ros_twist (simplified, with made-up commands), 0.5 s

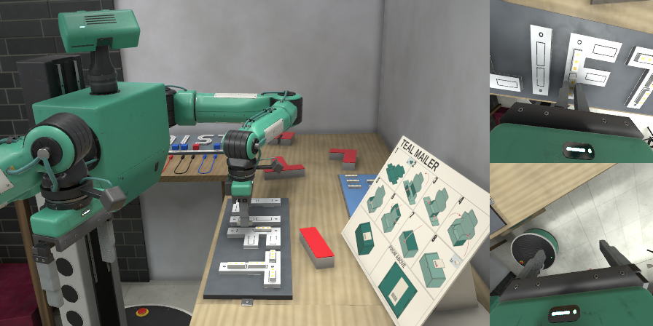R 405 -563 222, 0 0 -100, 0 -100 0, 110. L 449 -15 53, 0 0 -100, 28 -96 0, 11. Base. Camera 861 -1035 606, -35 87 -34, 93 35 -4

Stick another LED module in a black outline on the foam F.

right_twist: {linear: {x: 0.000, y: 0.000, z: 0.000}, angular: {x: 0.00, y: 0.00, z: 0.00}}
right_gripper: {position: 0.110}
left_twist: {linear: {x: -0.002, y: -0.004, z: -0.020}, angular: {x: 0.00, y: 0.00, z: 0.00}}
left_gripper: {position: 0.007}
cmd_vel: {linear: {x: 0.000, y: 0.000}, angular: {z: 0.000}}
